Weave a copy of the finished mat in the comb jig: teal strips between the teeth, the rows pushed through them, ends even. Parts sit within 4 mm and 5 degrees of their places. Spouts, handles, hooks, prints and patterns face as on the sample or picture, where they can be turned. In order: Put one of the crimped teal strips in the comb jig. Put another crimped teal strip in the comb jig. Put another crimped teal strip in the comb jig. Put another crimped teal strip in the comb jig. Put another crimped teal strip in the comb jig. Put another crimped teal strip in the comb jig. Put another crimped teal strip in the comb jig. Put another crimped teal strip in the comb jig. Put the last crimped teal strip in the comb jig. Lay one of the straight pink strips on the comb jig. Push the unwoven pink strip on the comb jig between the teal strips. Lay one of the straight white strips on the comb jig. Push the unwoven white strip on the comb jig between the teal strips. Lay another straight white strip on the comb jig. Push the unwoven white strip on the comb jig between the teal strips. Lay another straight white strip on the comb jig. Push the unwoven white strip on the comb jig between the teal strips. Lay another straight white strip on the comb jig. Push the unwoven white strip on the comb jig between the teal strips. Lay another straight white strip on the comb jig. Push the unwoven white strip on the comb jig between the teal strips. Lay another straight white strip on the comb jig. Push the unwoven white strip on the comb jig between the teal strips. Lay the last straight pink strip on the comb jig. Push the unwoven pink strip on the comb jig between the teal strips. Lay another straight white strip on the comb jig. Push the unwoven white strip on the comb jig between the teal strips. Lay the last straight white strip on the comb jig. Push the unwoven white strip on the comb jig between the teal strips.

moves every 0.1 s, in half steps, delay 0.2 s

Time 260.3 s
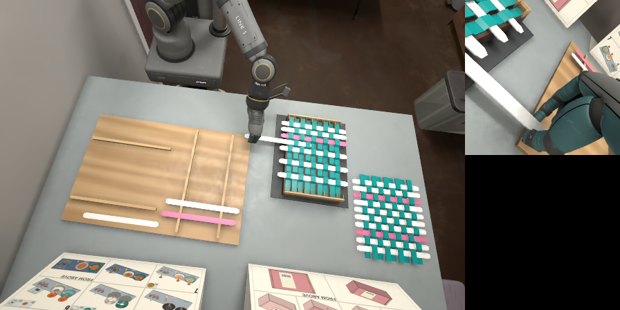C571 R524663324500600500485500401006t513526604i513552605m505537561e480577401

R560500490
R565498489
R566498490
R564498491
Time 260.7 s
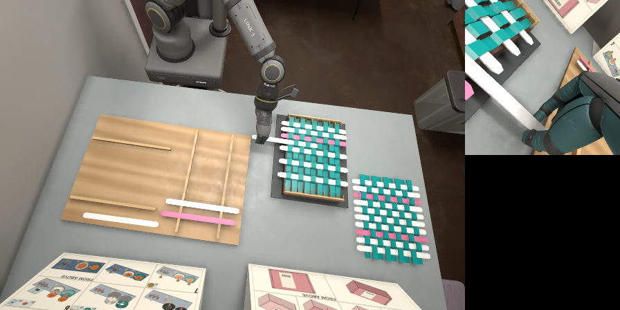C571 R531663323500600500485500401006t513526604i513552605m505537561e484580400

R554500491
R539500493
hold
R509498498
